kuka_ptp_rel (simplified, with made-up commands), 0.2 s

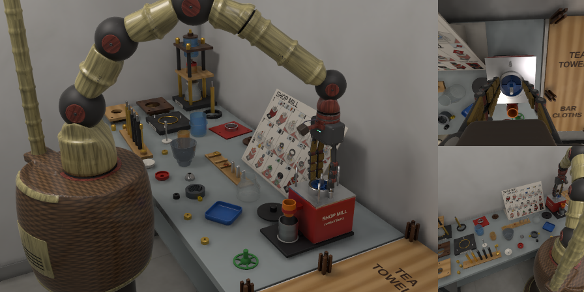R joints 52 32 24 71 0 53 -32, 458 -539 182, 0 0 -100, -34 -94 0, 57. Torso joints 260. Camera -686 -1222 907, 65 62 -43, 69 -73 -2

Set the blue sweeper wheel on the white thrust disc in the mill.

PTP_REL {A1 -0.14, A2 -1.07, A3 -0.57, A4 0.21, A5 -0.06, A6 1.47, A7 0.18}
GRIP(38.8)
